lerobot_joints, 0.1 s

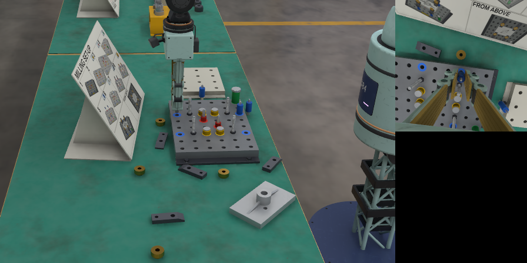R joints -3 48 109 0 23 3, 766 40 71, 0 0 -100, 0 -100 0, 18. Torso joints 221. Camera 902 1644 904, -11 -86 -50, -99 11 3
{"j1.pos": -3.1, "j2.pos": 47.8, "j3.pos": 109.2, "j4.pos": 0.3, "j5.pos": 23.0, "j6.pos": 2.7, "grip.pos": 10, "t1.pos": 221.0}

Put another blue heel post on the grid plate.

{"j1.pos": -3.1, "j2.pos": 48.0, "j3.pos": 109.2, "j4.pos": 0.2, "j5.pos": 22.8, "j6.pos": 2.8, "grip.pos": 0, "t1.pos": 221.1}
